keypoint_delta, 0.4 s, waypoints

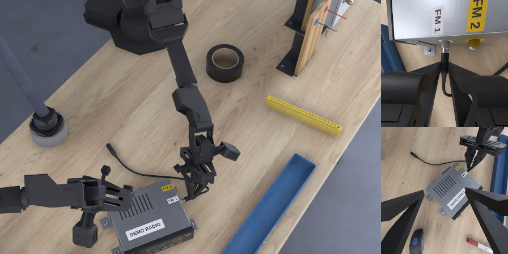R -128 1268 662, 29 84 47, 94 -16 -30, 66. L 59 1436 748, -7 87 -49, -35 44 83, 10. Camera 1481, 3 83 56, 100 -4 0

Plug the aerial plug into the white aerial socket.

R500500500500500500500500500 L502496491496502508489514523
